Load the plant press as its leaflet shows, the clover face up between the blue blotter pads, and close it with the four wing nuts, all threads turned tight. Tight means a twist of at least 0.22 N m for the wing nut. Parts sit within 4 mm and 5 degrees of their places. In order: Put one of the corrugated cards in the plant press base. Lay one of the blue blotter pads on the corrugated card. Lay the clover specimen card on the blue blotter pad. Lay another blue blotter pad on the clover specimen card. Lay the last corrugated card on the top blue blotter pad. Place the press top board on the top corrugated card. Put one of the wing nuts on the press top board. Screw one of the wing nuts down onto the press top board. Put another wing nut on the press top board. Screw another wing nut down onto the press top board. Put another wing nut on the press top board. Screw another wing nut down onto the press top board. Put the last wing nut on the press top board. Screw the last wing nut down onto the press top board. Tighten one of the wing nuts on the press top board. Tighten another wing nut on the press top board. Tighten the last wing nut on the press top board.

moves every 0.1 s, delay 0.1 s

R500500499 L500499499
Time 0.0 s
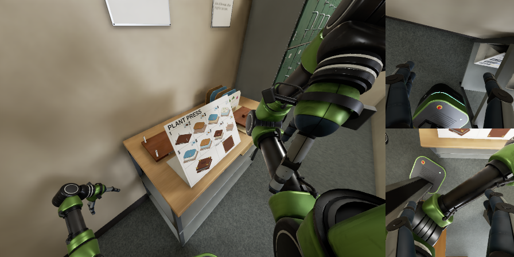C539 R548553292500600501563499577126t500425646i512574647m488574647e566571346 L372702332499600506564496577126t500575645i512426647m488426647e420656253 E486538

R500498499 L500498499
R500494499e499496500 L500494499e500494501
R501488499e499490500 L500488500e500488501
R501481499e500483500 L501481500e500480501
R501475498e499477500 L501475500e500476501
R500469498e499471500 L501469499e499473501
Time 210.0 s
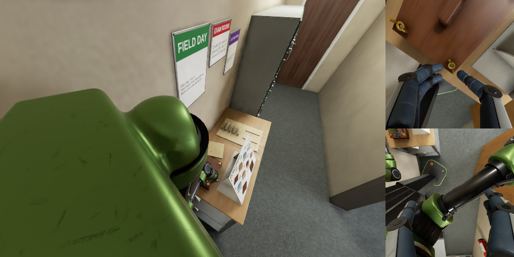C547 R572550195501600500587499451126t500425646i512574647m488574647e628569187 L528728340493600503600507502027t500522645i512479647m488479647e477657261 E566546

L499500499
hold
L499500500500500500500
hold
hold
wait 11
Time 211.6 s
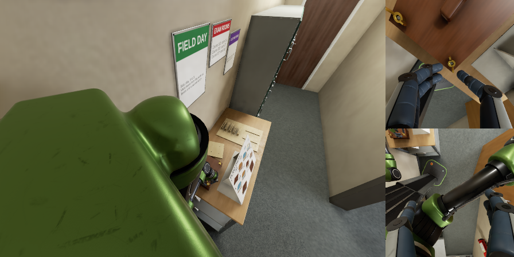C547 R572550195501600500587499451126t500425646i512574647m488574647e628569187 L528729339494600500600506505027t500522645i512479647m488479647e477657261 E566546

hold
hold
hold
hold
hold
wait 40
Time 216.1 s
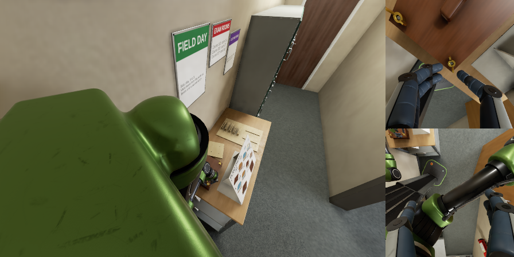C547 R572550195501600500587499451126t500425646i512574647m488574647e628569187 L528729339494600500600506505027t500522645i512479647m488479647e477657261 E566546

hold
hold
hold
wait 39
L500505500500502500500t500496500i500505500m500505500
L500511501500504500500
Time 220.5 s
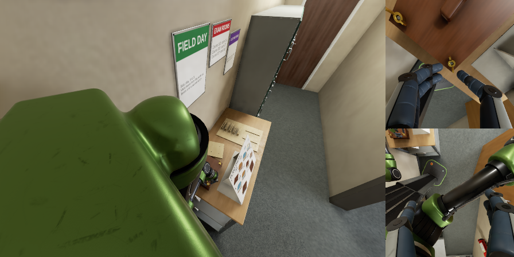C547 R572550195501600500587499451126t500425646i512574647m488574647e628569187 L528729339494600500600506505027t500522645i512479647m488479647e477657261 E566546

L500517501500505500500t500496500i500505500m500505500
L499518500500505500500i500501500m500501500
L499516500500504500500t500494498i500505498m500505498
L499512500500504500500t500497500i500502500m500502500
L499508500501508499500t500495499i500505499m500505499
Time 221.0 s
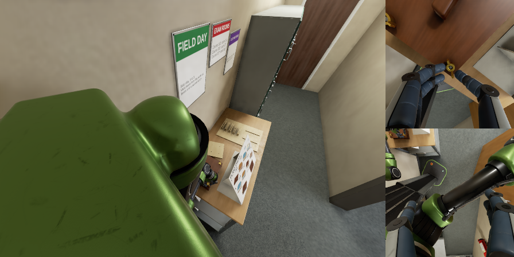C547 R572550195501600500587499451126t500425646i512574647m488574647e628569187 L528735339494600500600506499017t500517645i512484646m488484646e478657263 E566546

L498504499502513499500t500490496i500508497m500509497
L498501499503522499500t500499500i500501500m500501500
L497500499504529500500t500502501i500498501m500497501
L496500499504535500500t500503502
L496501499505539500500t500503502
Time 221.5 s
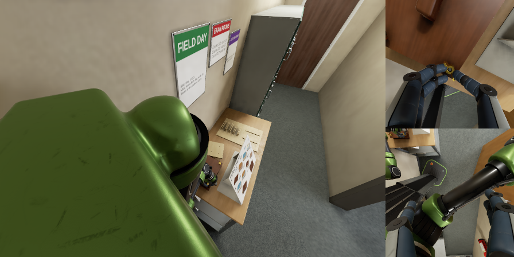C547 R572550195501600500587499451126t500425646i512574647m488574647e628569187 L528737339495600505597506477010t500514645i512486646m488489645e479658264 E566546

L496501500505541500500t500501501
L496501500505542500500t500499500i500502500
L496501500505542500500i500503500
L496501501506541501500t500497499
L497501501506539501500t500496499i500504499
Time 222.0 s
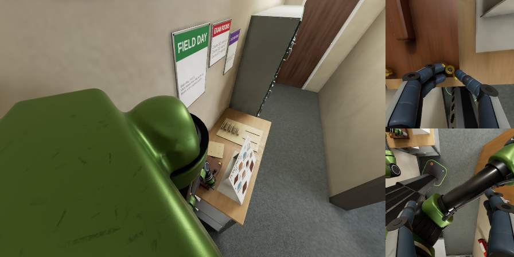C547 R572550195501600500587499451126t500425646i512574647m488574647e628569187 L527737339501599514569509428018t500519647i512483648m488486646e481658268 E566546

L497500501505535502500i500504498
L497500501505531502500t500497499i500504498
L498501501505528502500t500497499
L498501501504524501500t500497499i500504498
L498500501503521501500
